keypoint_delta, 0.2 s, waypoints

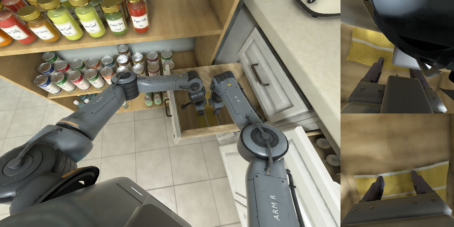R 295 686 316, 23 97 3, 14 0 -99, 73. L 194 687 302, 31 95 5, 16 0 -99, 73. Base. Head 31 69. Camera 1180, 0 93 36, 100 0 0

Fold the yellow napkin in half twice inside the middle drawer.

R499502500 L500501501497500497499501497 B500500500
